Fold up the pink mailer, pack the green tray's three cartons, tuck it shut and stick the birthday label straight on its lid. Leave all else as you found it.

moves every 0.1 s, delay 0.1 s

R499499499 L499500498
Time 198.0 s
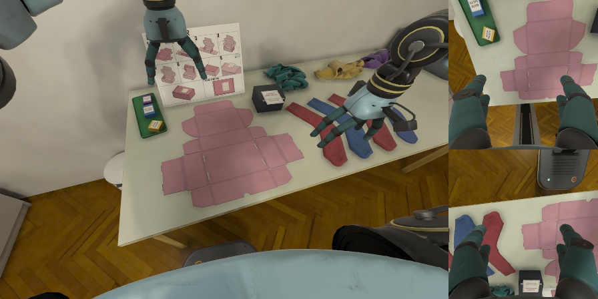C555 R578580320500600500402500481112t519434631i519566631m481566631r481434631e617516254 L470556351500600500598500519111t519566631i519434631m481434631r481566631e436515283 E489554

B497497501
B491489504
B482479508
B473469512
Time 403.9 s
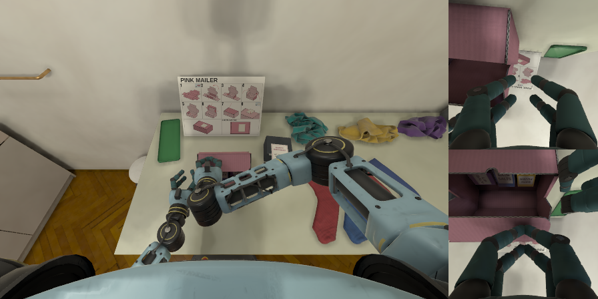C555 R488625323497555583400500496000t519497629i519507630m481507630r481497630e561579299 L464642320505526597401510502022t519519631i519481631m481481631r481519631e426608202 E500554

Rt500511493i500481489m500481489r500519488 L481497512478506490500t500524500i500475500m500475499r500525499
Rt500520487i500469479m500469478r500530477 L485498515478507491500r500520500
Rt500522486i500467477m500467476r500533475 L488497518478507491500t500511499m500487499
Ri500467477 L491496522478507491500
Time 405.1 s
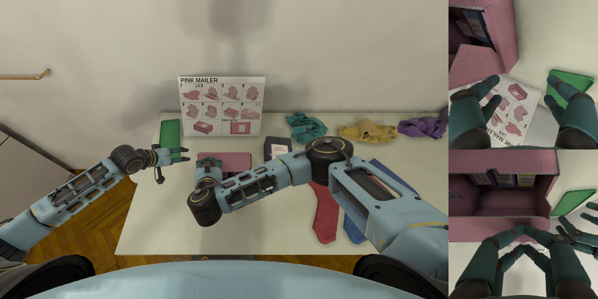C555 R488625323497555583400500496000t519498630i519507630m481506630r481497630e562579299 L452639342541578547411546502073t519545631i519456631m481455631r481544632e389590254 E500554

L509496526483509490500
L517499524490513489500
L523502522497516488500
L529505521503519488500
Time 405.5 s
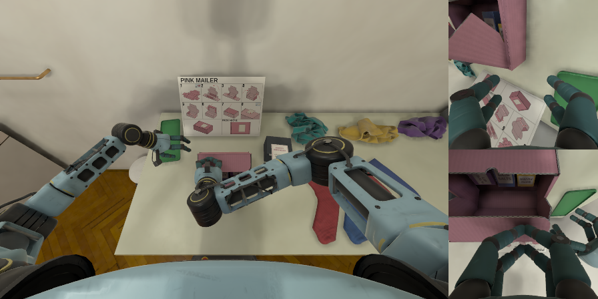C555 R488625323497555583400500496000t519498629i519507630m481506630r481497630e562579299 L455639351556578527418557503073t519545631i519456631m481455631r481544632e398593266 E500554

L532506521505519488500
L535507520506519488500
L537508520507519488500
L538508519508517489500
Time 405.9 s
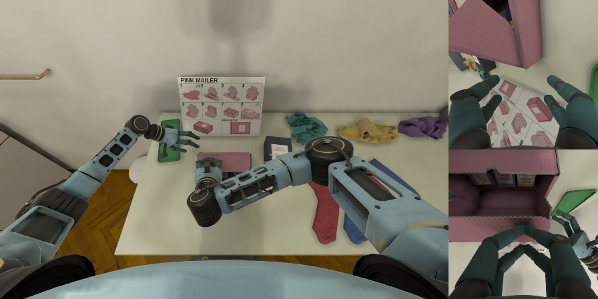C555 R488625323497555583400500496000t519498629i519507630m481506630r481497630e562579299 L466641358572568516431568524073t519545631i519456631m481455631r481544632e411595277 E500554

L540508517509515491500
L547509512511510495500
L552510507511505497500
L540507503509502499500
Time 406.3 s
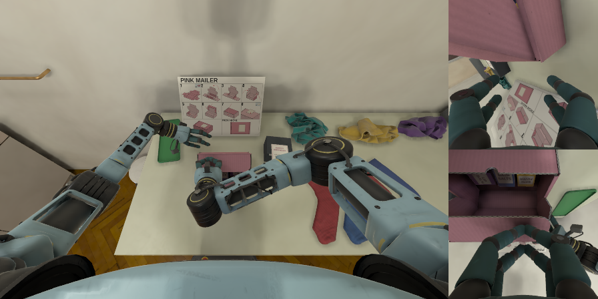C555 R488625323497555583400500496000t519498629i519507630m481506630r481497630e561579298 L481644364580559510443571542073t519545631i519456631m481455631r481544632e425595284 E500554

L522504500505500500500
L507501499
hold
hold
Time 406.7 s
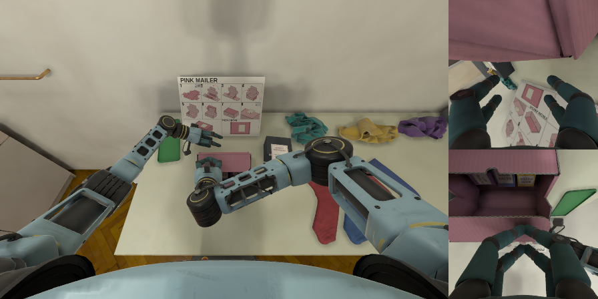C555 R488625323497555583400500496000t519498629i519507630m481506630r481497630e561579298 L489645364581557512444569547073t519545631i519456631m481455631r481544632e428596285 E500554

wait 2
L501499499
Rt500516490i500473483m500474483r500526482
Rt500510494i500482490m500483490r500517489
Rt500503498i500492496m500492496r500508496
Rt500504498 L501500499
Rt500514493i500478488m500479488r500522487
Rt500522486i500467477m500467476r500532475
Rt500522486r500533475 L501499498499500500500
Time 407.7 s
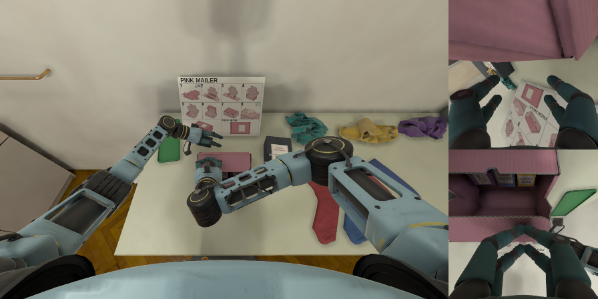C555 R488625323497555583400500496000t519497630i519507630m481507630r481497630e561579298 L489645364581558513444568547073t519545631i519456631m481455631r481544632e428596284 E500554

L501499493497501499500
Ri500467477m500467477 L502498489494501497500
Rt500522487 L502499485492501496500
L503499484492502496500
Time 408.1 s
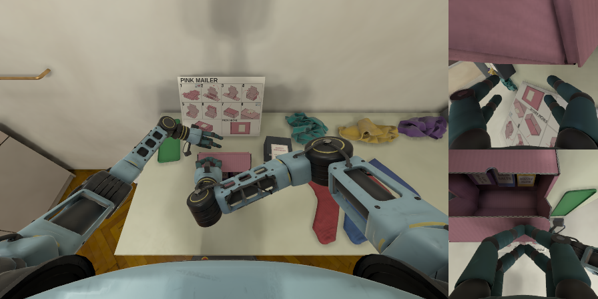C555 R488625323497555583400500496000t519497629i519507630m481507630r481497630e561579298 L489645362582556510446572544073t519545631i519456631m481455631r481544632e427596284 E500554

L502499485494504497500
R501501500501500500500t500522486r500533475 L502499486497506497500
R500506499504501500500 L501500489501507499500
R500513498508502500500 L501500492504507500500
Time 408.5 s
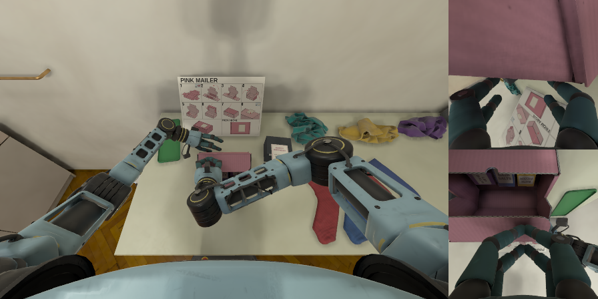C555 R488625323497554584400500497000t519498630i519507630m481507630r481497630e561580298 L490645357584554502451576542073t519545631i519456631m481455631r481544632e427597283 E500554

R500518497512502500500 L501500494505507501500
R500520497515502500500 L501500495506507501500
R500521497517501500500i500466476 L502500495506507501500
R500521498518500500500 L502500495507506501500
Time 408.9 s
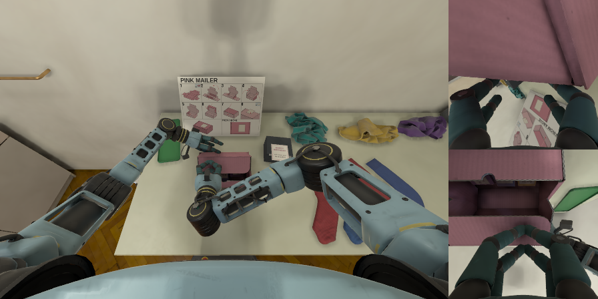C555 R488631322500540591400501499000t519498630i519507630m481507630r481497630e556584296 L490645355584554498454573551073t519545631i519456631m481455631r481544632e427597283 E500554

R501522498518500500500 L501501495508505502500
R500521498518500501500 L501501494509504503500t500499500m500501500
R500520498514500501500e492521484 L501502493511504504500
R500519497509499500500t500519488i500470480m500470480r500529479e498523483 L501502493512504504500i500501500
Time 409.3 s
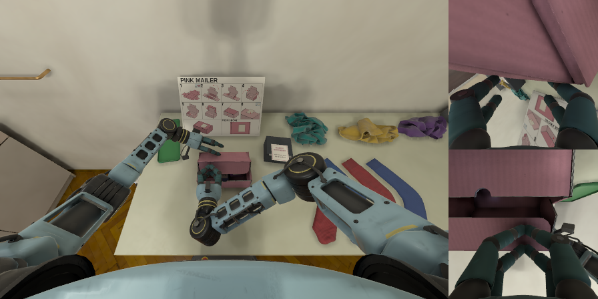C555 R488638322499521598400500499000t519498630i519507630m481507630r481497630e551590291 L490645354582557500455566561072t519544631i519456631m481456631r481544632e425598282 E500554

R501518496t500513492i500478487m500478487r500521486e504523482 L501503493513504504500i500501500
R501517497502500500500t500506496i500487493m500488493r500512493e505520484 L502504493512503504500i500501501
R501513499500500500500t500499500i500497499m500498499r500502499e504513489 L501504495509502503500i500500501
Rt500499500i500499499m500499499r500501499 Li500499501
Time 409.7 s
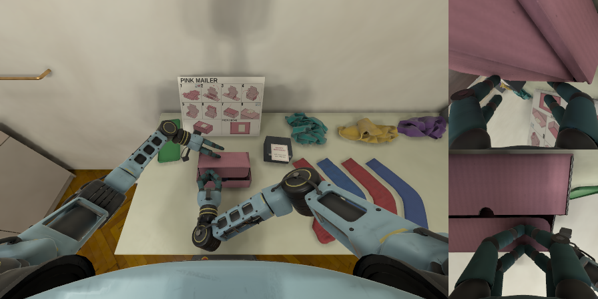C555 R488643320499516599400500499000t519496630i519507630m481507630r481497630e552596287 L491645354580560505454556569070t519544631i519457631m481456631r481544632e423600280 E500554

Rm500499500r500500499
Rt500505498i500492496m500492497r500507497
Rt500514492i500478487m500479488r500520488
Rt500522486i500467477m500468478r500531477 Li500498500
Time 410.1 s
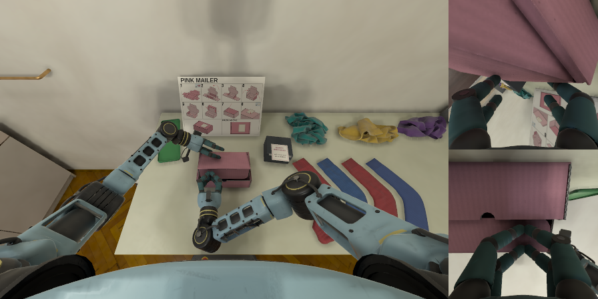C555 R488644320499516599400500499000t519496630i519507630m481508629r481496629e552598286 L491646353580560506454554571070t519544631i519457631m481456631r481544632e422600279 E500554

Rt500522486m500468477r500532476 L501504497504501502500t500499500i500499500r500499499
R501500502m500468478r500531477e503502498 L501505496509502504500
R501500500i500468477r500531477e505505496 L501506495513502505500t500497500i500504500m500505500r500497500
R501499499m500468478e506506495 L502508494516502506500t500492500i500513500m500513500r500490500
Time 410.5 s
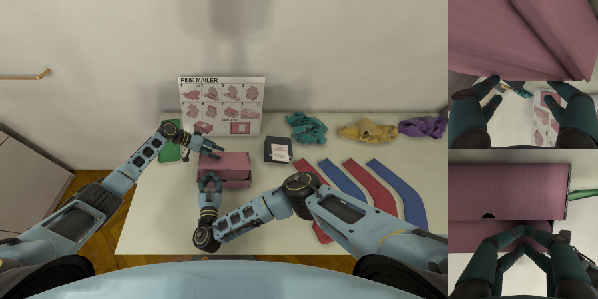C555 R488644319499517599400501499000t519497629i519507629m481507629r481497629e553599285 L491645353579561509454548574071t519543631i519455631m481456631r481543631e421601277 E500554

R504496494497500500500r500532477e511507495 L502510493517502506500t500499500i500503500m500501500r500499500
R509493486492500500500t500522487e519506495 L502510494518502507500
R515491479489501502500t500519489i500470480m500470481r500529480e527508493 L502500498513501505500t500504500i500502501m500494500r500505500
R522489475489502505500t500505496i500486492m500486492r500512492e532509489 L501480501506500502500r500503500
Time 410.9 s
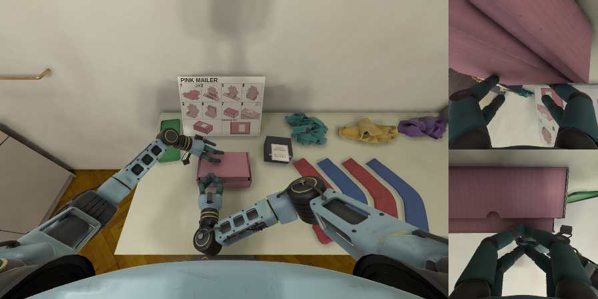C555 R490643315499524597400500499000t519497629i519507629m481507629r481497629e559601282 L491648351575564518453532582070t518542631i519455631m481459631r481541631e418603272 E500554

R529491480492504510500t500489501i500506500m500505500r500491500e538512484 L502470500500502503500t500495500i500507500m500505500r500495500
R537493488496506515500t500483502i500514502m500513502r500482502e544511479 L504470496498505506500t500495500i500505500r500495500
R543495494499509519500t500485502m500513502 L506480490499509512500t500495500i500504500r500495500
R546496498501510521500t500491501i500510502r500488502 L507489486500511516500t500495500i500505500m500505500r500495500
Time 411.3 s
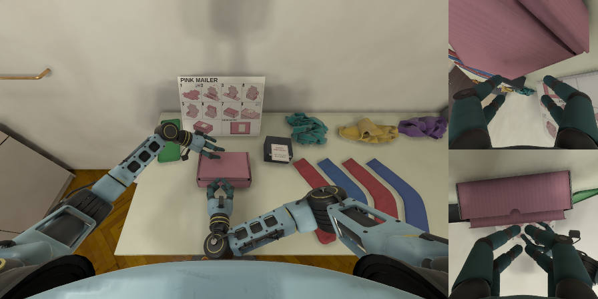C555 R501640310500531595401485505016t519483631i519516630m481515631r481485631e573604277 L492639351572568515455529584061t518538631i519461631m481463631r481538631e416600275 E500554

R547496498502510522500m500504500r500495500 L508495482501513518500t500495500i500505500m500505500r500495500
R546497498502510522500i500501500m500501500r500499500 L509498481501514519500t500495500i500505500m500505500r500495500
R546496498502510522500t500501500 L509498480501514519500t500495500i500505500m500505500r500495500
R546496499501510522500i500499500r500501500e540486487 L509498481501514520500t500495500i500505500m500505500r500495500
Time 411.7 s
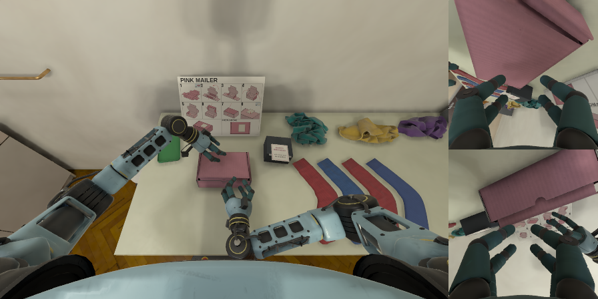C555 R517639310503531595410460516023t519480631i519519631m481519631r481480631e587602272 L494638344557582506463519591050t518532631i519466631m481468631r481533631e417596280 E500554

R546497499501510522500m500499500e539484487 L509498481501514520500t500495500i500505500m500505500r500495500
R544497500501510522500e537482487 L509498481501514520500t500495500i500505500m500505500r500495500
R541498503501510522500t500501500i500499500r500501500 L508499480501514520500t500495500i500505500m500505500r500495500
R538498506501510522500m500499500 L509499480501514519500t500495500i500505500m500505500r500495500
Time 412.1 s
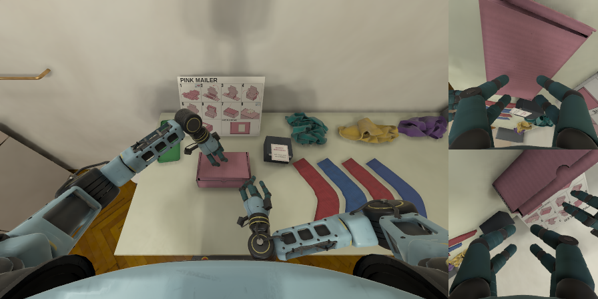C555 R530638310505532595423441524021t519481631i519519631m481519631r481481631e597598268 L496638339539592500474511596040t518527631i519471631m481472631r481528631e420593284 E500554

R534500510501510521500 L509499480501514519500t500495500i500505500m500505500r500495500
R531501513501510521500 L509499480501514519500t500495500i500505500m500505500r500495500
R528502516501510522500 L508500481501514519500t500495500i500505500m500505500r500495500
R527502517501510522500 L508502481501514519500t500495500i500505500m500505500r500495500
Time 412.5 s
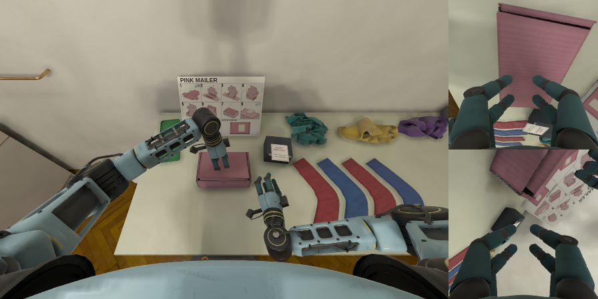C555 R543639315509533594447422532020t519482631i519518631m481518631r481482631e608591263 L499638331514599496490505599027t518521631i519477631m481478631r481522631e428590290 E500554

R526502518501510522500 L506508483502511515500t500495500i500505500m500505500r500495500
R525502519500509521500 L504517485503507509500t500495500i500505500m500505500r500495500
R525502519500509522500e513484496 L501523489503503504500t500495500i500505500m500505500r500495500
R525501519501509522500e512484496 L499525492503501501500t500495500i500505500m500505500r500495500
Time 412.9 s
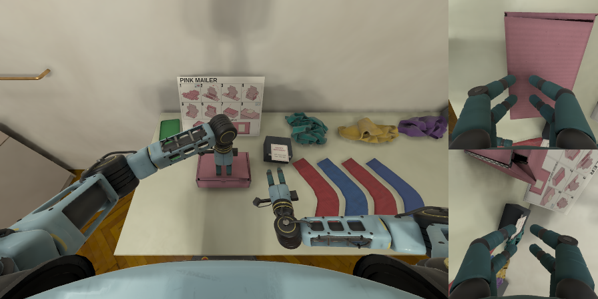C555 R551640320510535593469412536020t519482631i519518631m481518631r481482631e612587260 L500642327501600498499502600017t518515631i519482631m481483631r481517631e432589292 E500554

R525501519501510522500 L499523494t500495500i500505500m500505500r500495500
R525502519501510521500 L499521497i500505500m500505500r500495500
R521501515500508517500 L499516498i500505500r500496500
R513501509500505511500 L499510499t500498499i500503499m500503499r500497499
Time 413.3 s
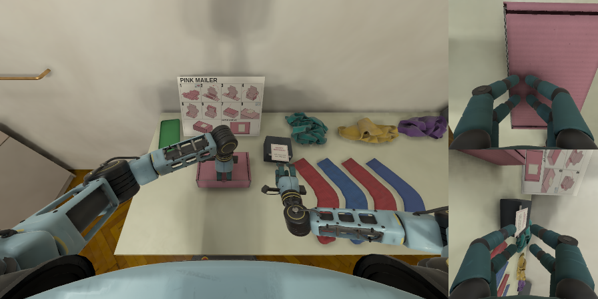C555 R560641328512537592500407537020t519482631i519518631m481518631r481482631e617581258 L501649326500600500499500600005t518509631i519488631m481489631r481511631e433592290 E500554

L499504498t500493498i500510496m500510496r500490496
L499499498t500489495i500516492m500516492r500483492
L499490500t500489495i500516492m500516492r500483492
L499477504498500500500t500504502i500497502m500496502r500503502
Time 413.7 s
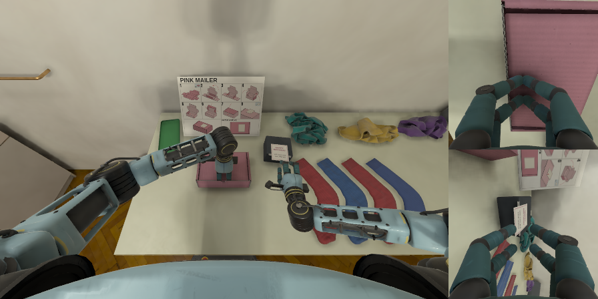C555 R562641329512538592505407537020t519482631i519518631m481518631r481482631e617581258 L500649326500600500500500600000t518505629i519493629m481494629r481506629e433592290 E500554

L497470514
L495473520
L496484517
hold
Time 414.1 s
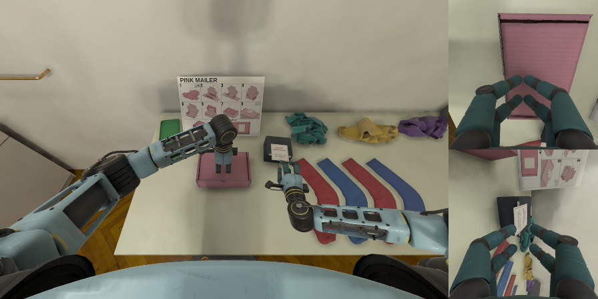C555 R562641329512538592505407537020t519482631i519518631m481518631r481482631e618581258 L500641331500600499500501600002t518509631i519491631m481491631r481509631e434588293 E500554

hold
hold
R498499498 L497496506
R498499498 L495492516
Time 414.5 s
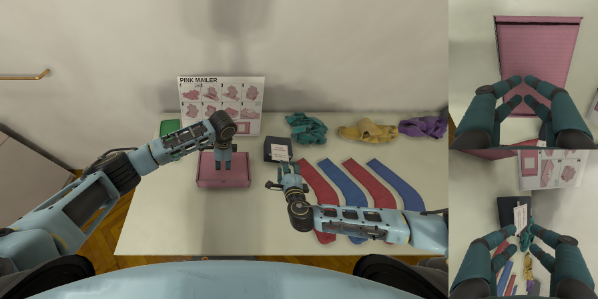C555 R562641329512537592505407537020t519482631i519518631m481518631r481482631e618581258 L499640332500600499500501600002t518509631i519490631m481491631r481509631e434587293 E500554

L492486530
R498499499 L490482542501499500500
L489479548
L489479548502500500500
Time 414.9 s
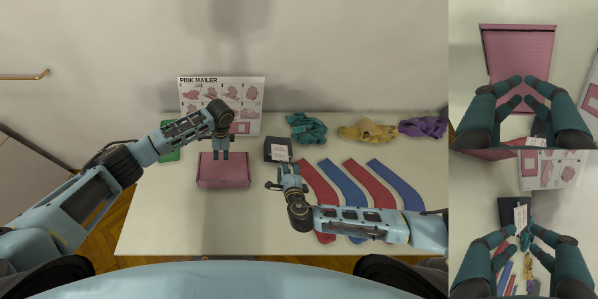C555 R562640329512538592505407537020t519482631i519518631m481518631r481482631e617581258 L497635345500600499499501600002t518509631i519490631m481490631r481509631e438582297 E500554

L492484534
hold
hold
hold
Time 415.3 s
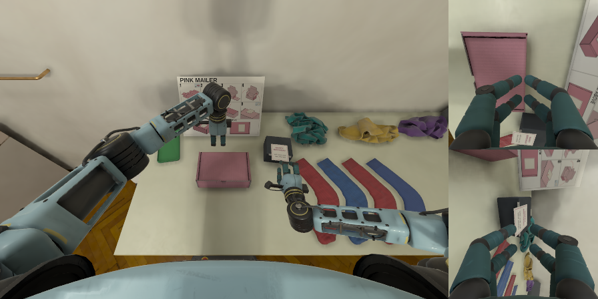C555 R561640328512538592505407537020t519482631i519518631m481518631r481482631e617581257 L495631354500600499499501600002t518509631i519490631m481490631r481509631e441577299 E500554

L499499499
hold
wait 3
L498499499
hold
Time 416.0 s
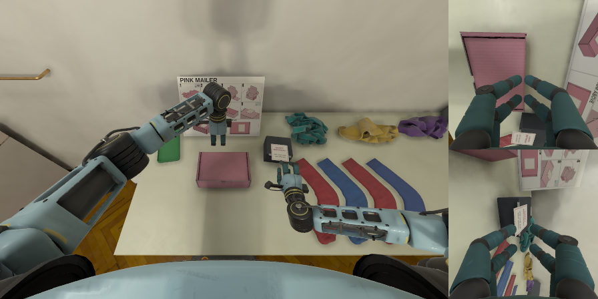C555 R562640328512538592505407537020t519482631i519518631m481518631r481482631e617581258 L495631354500600500499500600002t518509631i519490631m481490631r481509631e441577299 E500554

hold
hold
R499508506501500500500
R499518513502500500500
R499524519503500500500
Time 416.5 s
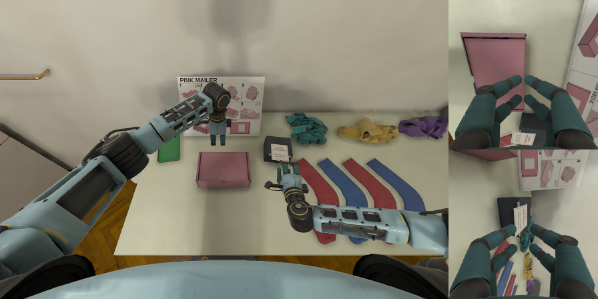C555 R562642330512537592505407537020t519482631i519518631m481518631r481482631e616582259 L494631354500600500499500600002t518509631i519490631m481490631r481509631e441577299 E500554

R499523520503500499500 L499500499
R501517521
R502511521
R502506522
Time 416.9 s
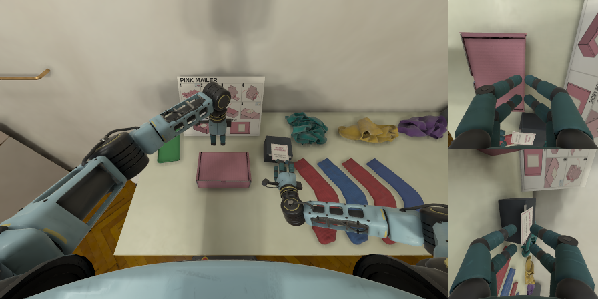C555 R562649336512534593504406534020t519482631i519518631m481518631r481482631e613586261 L495631354500600500499500600002t518509631i519490631m481490631r481509631e441577299 E500554

R502504521
R501502515
hold
hold
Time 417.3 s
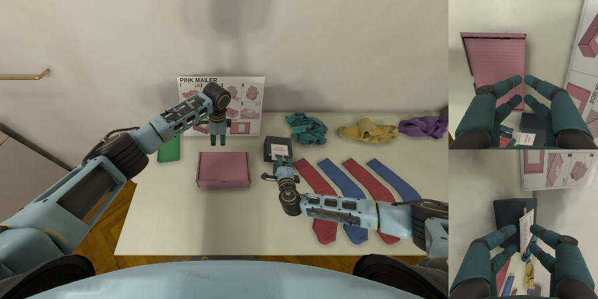C555 R563651343512534593504406534020t519482631i519518631m481518631r481482631e611587263 L494631354500600500499500600002t518509631i519490631m481490631r481509631e441577299 E500554

Rt500504500i500495500m500495500r500505500
hold
Rt500504500i500495500r500505500
Rt500504500i500495500m500495500r500505500
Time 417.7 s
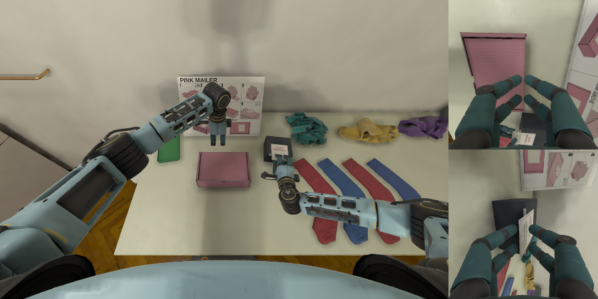C555 R563651344512534593504406534013t519485631i519514631m481514631r481485631e611587263 L495631354500600500499500600002t518509631i519490631m481490631r481509631e441577299 E500554

Rt500504500i500495500m500495500r500505500
Rt500504500i500495500m500495500r500505500
Rt500504500i500495500m500495500r500505500
Rt500504500i500495500m500495500r500505500
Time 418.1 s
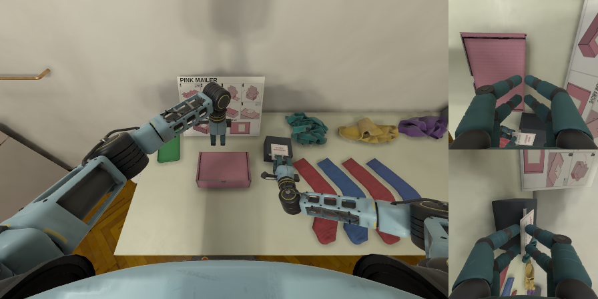C555 R563651344512534593504406534003t519490631i519509631m481509631r481490631e611587263 L495631354500600500499500600002t518509631i519490631m481490631r481509631e441577299 E500554

Rt500505500i500495500m500495500r500505500
Rt500505500i500499500m500499500
R500499500t500502499i500495498m500495498r500505498
Rt500504497i500490495m500490495r500509495
